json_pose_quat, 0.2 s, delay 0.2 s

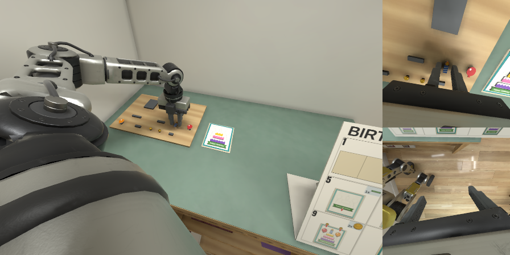R 319 -271 1037, 0 0 -100, 71 -71 0, 100. L 371 478 880, 0 0 -100, 52 -85 0, 24. Base. Head 49 44. Camera 94 62 1324, 47 55 -69, 75 -66 0
{"right": {"position": [0.319, -0.271, 1.037], "rotation": [0.000, -0.924, -0.383, -0.002], "gripper": 0.100}, "left": {"position": [0.371, 0.478, 0.880], "rotation": [0.001, -0.962, -0.272, 0.001], "gripper": 0.024}, "base": [0.000, 0.000, 0.000], "head": [0.855, 0.763]}

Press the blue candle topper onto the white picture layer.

{"left": {"position": [0.371, 0.478, 0.879], "rotation": [0.001, -0.962, -0.272, 0.000], "gripper": 0.006}, "head": [0.853, 0.762]}
